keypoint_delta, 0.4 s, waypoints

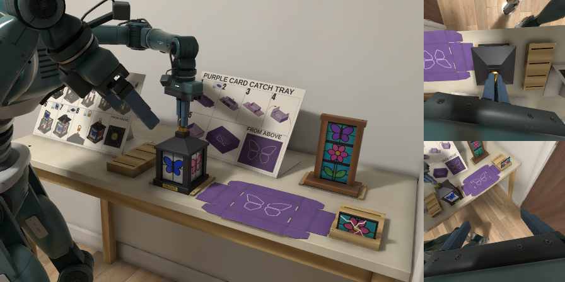R -121 186 631, 50 77 40, 62 1 -79, 110. L -67 357 1119, 0 100 0, -73 0 68, 4. Base. Camera 1352, 2 35 94, 100 -5 0

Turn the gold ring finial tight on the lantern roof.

R500501499500498502501498502 L500501500519500503482500497 B500500500
